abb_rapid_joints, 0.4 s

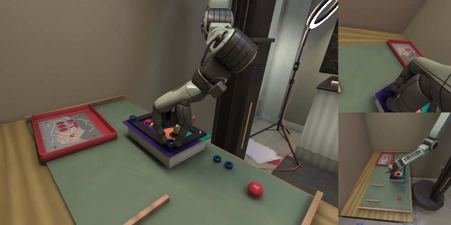R joints -68 26 62 -36 -97 104, 397 451 896, 1 1 -100, 80 -61 0, 7, tips 19 38 149, 21 73 150, 9 54 75, -13 51 67. Torso joints 813. Base. Camera 525 861 1166, -26 -87 -41, -96 27 3
MoveAbsJ [-67.9,25.6,62.1,-35.9,-96.7,103.9], vmax, fine, tool0;
g_MoveTo 6.7;
Set_thumb [18.9,37.9,148.7];
Set_index [21.5,73.2,149.7];
Set_middle [8.5,54.1,75.5];
Set_ring [-13.4,51.4,67.1];
Set_torso [812.9];
Set_base [0.0,0.0,0.0];

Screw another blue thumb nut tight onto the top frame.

MoveAbsJ [-66.8,33.4,48.9,-31.1,-102.2,121.3], vmax, fine, tool0;
g_MoveTo 0.0;
Set_thumb [20.4,48.0,146.2];
Set_index [23.0,64.1,147.1];
Set_middle [8.5,53.3,76.1];
Set_ring [-13.3,50.6,67.6];
Set_base [0.2,0.0,0.0];
